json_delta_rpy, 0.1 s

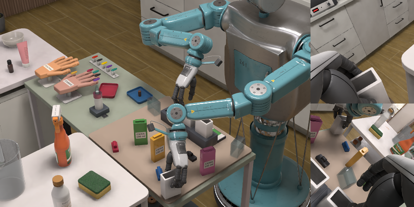R 468 -50 161, 0 1 -100, 99 11 0, 35, tips 15 23 124, 21 72 125, 4 73 125. L 739 176 77, 31 -7 -95, -23 -97 0, 29, tips 15 -24 124, 21 -68 125, 4 -69 125. Base. Camera 1556 1146 1279, -51 -64 -57, -77 63 -3

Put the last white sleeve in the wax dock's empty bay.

{"right": {"position": {"x": 10.1, "y": -4.1, "z": 14.2}, "rotation": {"roll": 0.0, "pitch": 0.0, "yaw": 3.7}, "grip": 0.38}, "left": {"position": {"x": -4.5, "y": -5.1, "z": 17.7}, "rotation": {"roll": 0.1, "pitch": 0.2, "yaw": -2.0}, "grip": 0.15}}
